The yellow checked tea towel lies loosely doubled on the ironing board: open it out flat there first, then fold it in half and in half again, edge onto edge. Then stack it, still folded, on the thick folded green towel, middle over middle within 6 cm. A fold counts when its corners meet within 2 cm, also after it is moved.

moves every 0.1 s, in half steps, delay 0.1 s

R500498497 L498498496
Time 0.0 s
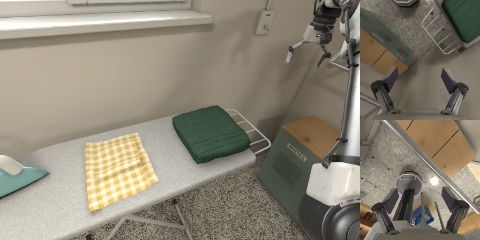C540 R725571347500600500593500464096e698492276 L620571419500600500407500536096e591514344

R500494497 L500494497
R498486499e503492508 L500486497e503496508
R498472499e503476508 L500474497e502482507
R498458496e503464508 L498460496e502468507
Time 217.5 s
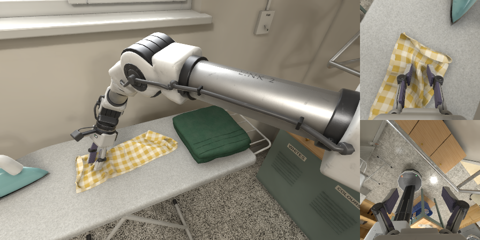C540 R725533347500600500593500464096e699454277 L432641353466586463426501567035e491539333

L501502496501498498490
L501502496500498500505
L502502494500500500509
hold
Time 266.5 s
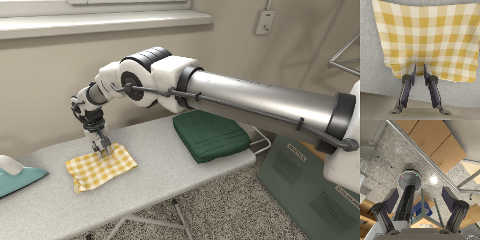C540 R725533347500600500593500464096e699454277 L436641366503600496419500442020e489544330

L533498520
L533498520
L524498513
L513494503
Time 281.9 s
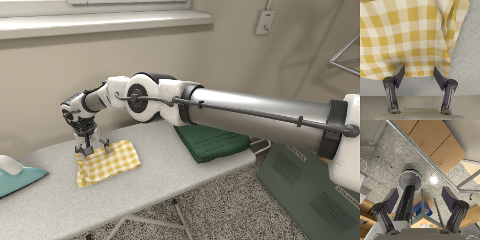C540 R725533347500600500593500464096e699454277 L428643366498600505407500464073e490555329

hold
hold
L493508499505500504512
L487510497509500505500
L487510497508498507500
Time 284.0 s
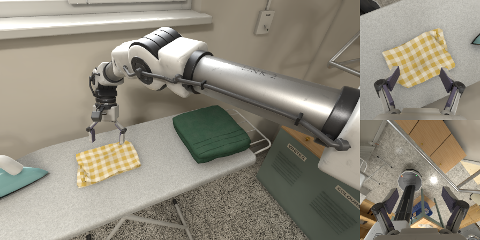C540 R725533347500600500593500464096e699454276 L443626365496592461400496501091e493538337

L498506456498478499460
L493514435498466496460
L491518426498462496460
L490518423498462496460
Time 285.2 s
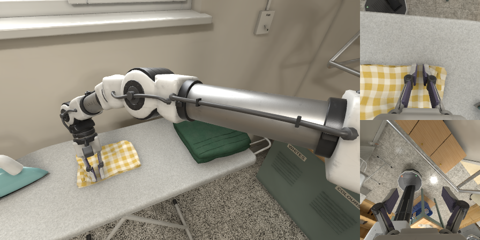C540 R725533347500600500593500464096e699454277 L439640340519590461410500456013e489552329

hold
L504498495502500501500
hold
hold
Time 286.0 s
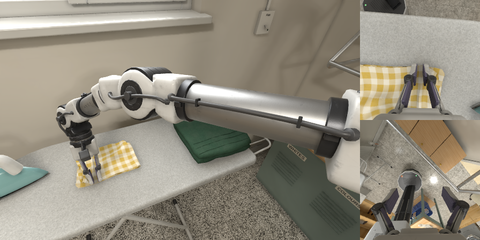C540 R725533347500600500593500464096e699454277 L437640338518591464410501456013e488551328

hold
hold
hold
L496498489
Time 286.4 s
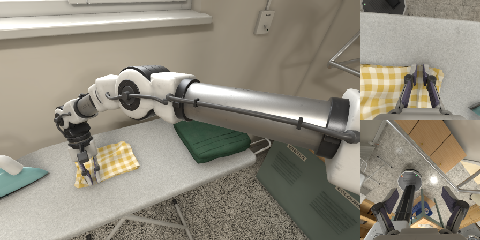C540 R725533347500600500593500464096e699454277 L437640337518592464410500456013e488550327

L492496482
L493496483
hold
L503498497
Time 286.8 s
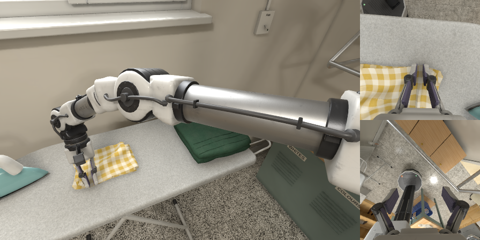C540 R725533347500600500593500464096e699454277 L435640335518592464410501456013e487551326

hold
hold
hold
L503476500500500500504
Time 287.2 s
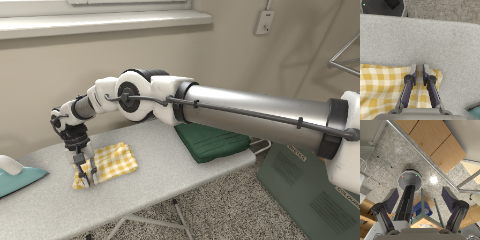C540 R725533347500600500593500464096e699454277 L435640335518591464410500456013e487551326

L503456500
L506446502500500497500
L516452522
L526454549500502500500
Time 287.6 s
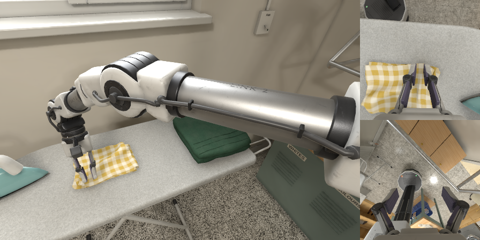C540 R725533347500600500593500464096e699454277 L435633337519591464410501456017e484543322

L535460573502502501500
L540468582503502503500
L541472584503502503500
L541472584506502502500
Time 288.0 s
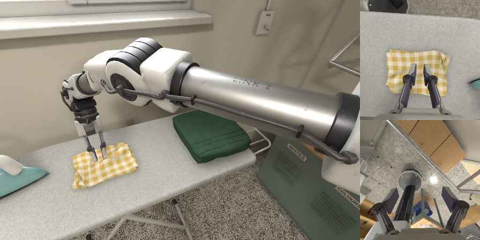C540 R725533347500600500593500464096e699454277 L441626352517592465410501457017e486540326

L540472582506502502500
L538474581506502502500
L528482556
L516492522
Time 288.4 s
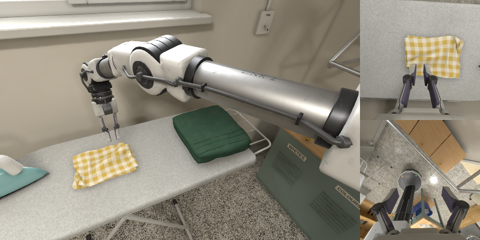C540 R725533347500600500593500464096e699454276 L448621370515593467409500459017e494541337

hold
L504496493
hold
hold
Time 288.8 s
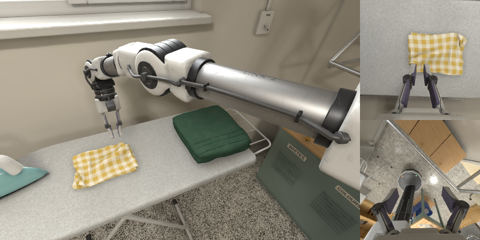C540 R725533347500600500593500464096e699454276 L449621371515593468409500459017e496543339

L522518484500500503514
L542540476499500504500
L555552474500502506500
L552550474500502506500
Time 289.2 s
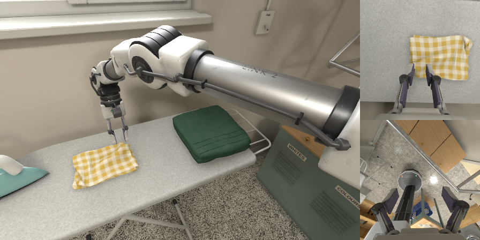C540 R725533347500600500593500464096e699454276 L454627369513593467409498459031e494537337

L542546479500500506500
L527540484
L514536491
L507534495
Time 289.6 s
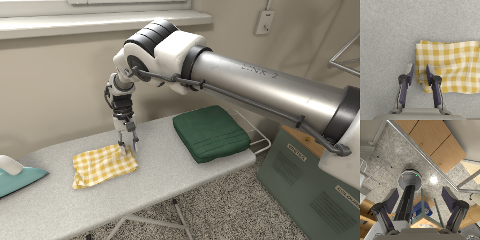C540 R725533347500600500593500464096e699454276 L461637366510594467409495459031e492534335

L503524497
L501510496
hold
hold
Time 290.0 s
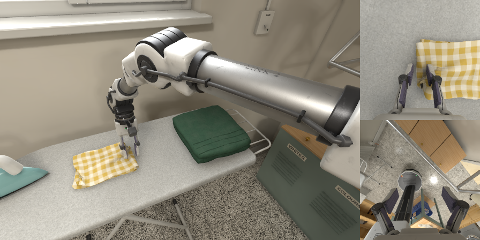C540 R725533347500600500593500464096e699454276 L462641366510594467409495459031e495538339

hold
L497500495501500498490
L495500493
L495500493
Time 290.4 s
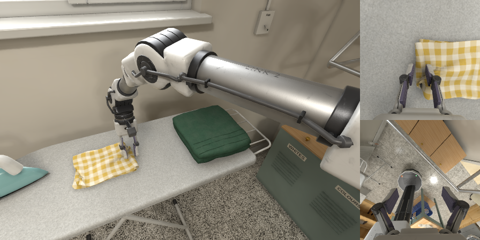C540 R725533347500600500593500464096e699454277 L461641365510594467409495459022e495538339

hold
hold
hold
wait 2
L495500493500500500490
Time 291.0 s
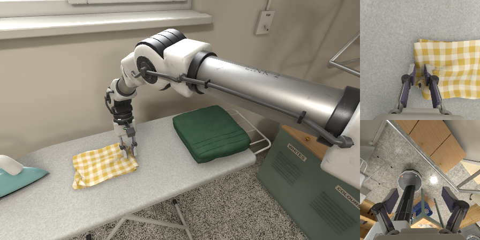C540 R725533347500600500593500464096e699454277 L460641365510594467409495459021e495539338

L491498492500500500490
L492498493500500500490
L498498496501500498494
L501498496501500498494
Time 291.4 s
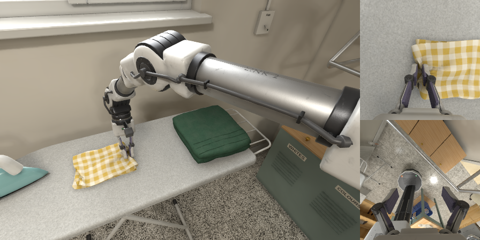C540 R725533347500600500593500464096e699454277 L459641365510594467409495459009e495539338

hold
hold
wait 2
L507482498497500500500
L516464500494500498500
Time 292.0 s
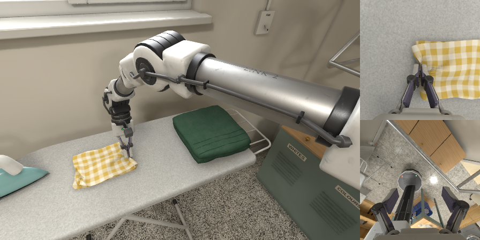C540 R725533347500600500593500464096e699454276 L459641365511594467409496459003e495539338

L529450507493500496500
L538446512493500496500
L543448514493500496500
L543452514493500496500
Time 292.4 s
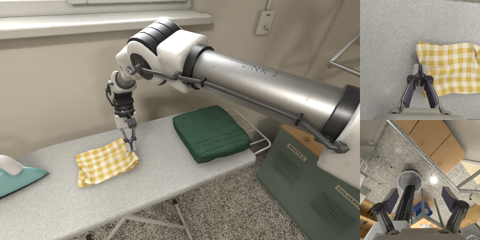C540 R725533347500600500593500464096e699454276 L463633367512592463409496459003e493534336

L530468508494500498500
hold
hold
hold
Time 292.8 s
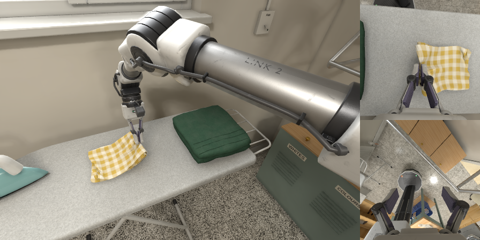C540 R725533347500600500593500464096e699454276 L469627370514591460409496459003e493530336

hold
hold
L530482508498500499500
L560468520
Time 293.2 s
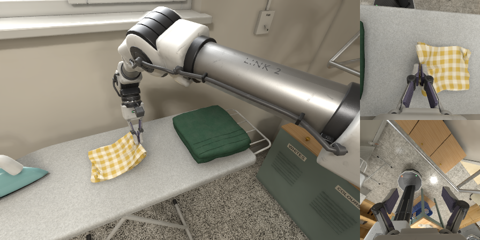C540 R725533347500600500593500464096e699454276 L469627369514590460409496459003e494530336

L574460527497500500500
L573462526496500499500
L577466527
L581472528
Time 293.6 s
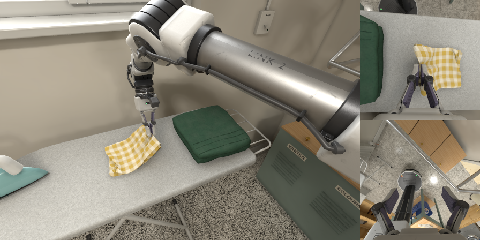C540 R725533347500600500593500464096e699454276 L482621375514590458409495459003e496524338

L583478530502500501500
L584482531
L584486531503498503500
L587490531503498503500
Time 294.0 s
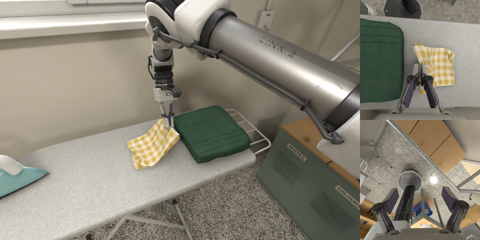C540 R725533347500600500593500464096e699454276 L498617382513590457409494460003e503518344

L586494530504500501500
L581498528504500501500
L579502529504500501500
L579504529504500501500
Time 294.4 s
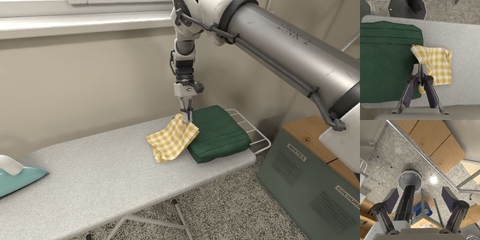C540 R725533347500600500593500464096e699454276 L515616389511591459409493460003e514513352

L579504529506500502500
L579506529
L577508527503500503500
L577510527503500503500
